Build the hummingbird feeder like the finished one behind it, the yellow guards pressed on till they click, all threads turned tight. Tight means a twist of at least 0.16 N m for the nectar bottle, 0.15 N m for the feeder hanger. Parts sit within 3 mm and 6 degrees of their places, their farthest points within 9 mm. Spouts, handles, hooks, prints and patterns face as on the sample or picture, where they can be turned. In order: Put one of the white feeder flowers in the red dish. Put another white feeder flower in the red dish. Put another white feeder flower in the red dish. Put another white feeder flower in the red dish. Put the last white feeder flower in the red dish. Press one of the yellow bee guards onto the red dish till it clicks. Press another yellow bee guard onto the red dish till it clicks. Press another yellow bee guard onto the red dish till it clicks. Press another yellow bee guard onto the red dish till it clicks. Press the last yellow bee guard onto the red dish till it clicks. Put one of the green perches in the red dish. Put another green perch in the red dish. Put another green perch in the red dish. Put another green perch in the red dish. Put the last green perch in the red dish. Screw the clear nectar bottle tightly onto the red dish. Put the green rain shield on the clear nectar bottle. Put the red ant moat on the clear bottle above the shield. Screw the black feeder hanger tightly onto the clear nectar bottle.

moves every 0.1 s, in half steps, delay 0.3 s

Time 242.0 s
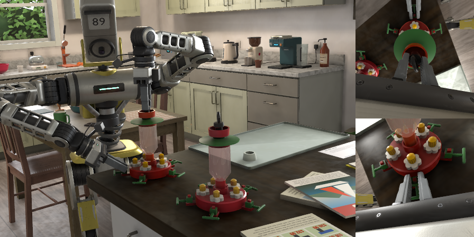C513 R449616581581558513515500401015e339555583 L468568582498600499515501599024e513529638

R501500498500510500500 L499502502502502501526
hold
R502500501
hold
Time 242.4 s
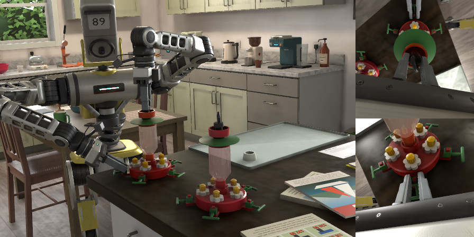C513 R449616580581557508510500400015e340551583 L468568582498600499516501599026e513529638

R500500500500500500515 L500498500
L500488500
R498500499 L500474500
R490492499 L500458500
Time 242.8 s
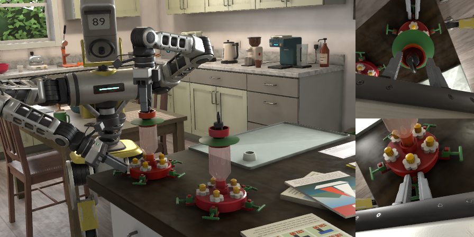C513 R449616580581558507508500400016e341550583 L468568583498600500517500599050e513529638

R477484499500500500540 L501446504500500500520
R461472498 L502444521e492464520
R447464496 L503450539e502456536
R443460495 L503460553e515464540
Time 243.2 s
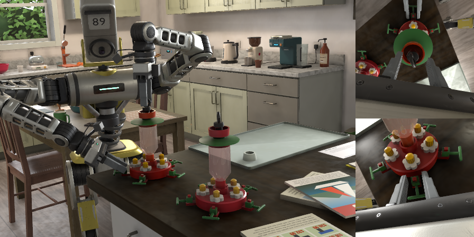C513 R447615580581558507508500400045e338550585 L468561583498600500517500599050e511525638

R445460496 L503472557
R457470497 L504484547
R471480499500500500500 L503490532
R486490498 L500496515
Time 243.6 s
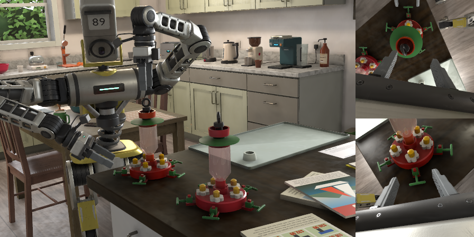C513 R436607579582557506508500400070e323551594 L468551592498600500517500599070e514518646

hold
hold
hold
hold
